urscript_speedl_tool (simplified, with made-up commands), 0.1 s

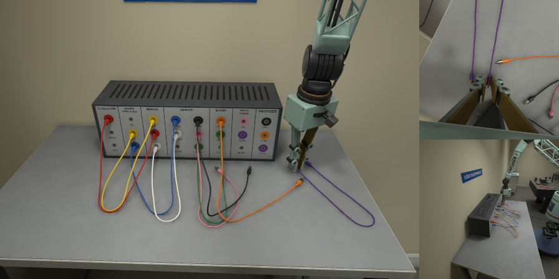R 278 594 765, -2 100 5, -90 0 -44, 12. Base. Camera 619, 0 55 84, 100 0 0

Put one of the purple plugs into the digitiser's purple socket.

speedl(in_tool([0.007, 0.002, -0.060, 0.00, 0.00, 0.00]), a=5)
rq_move(255)
set_base([0.000, 0.000, 0.00])
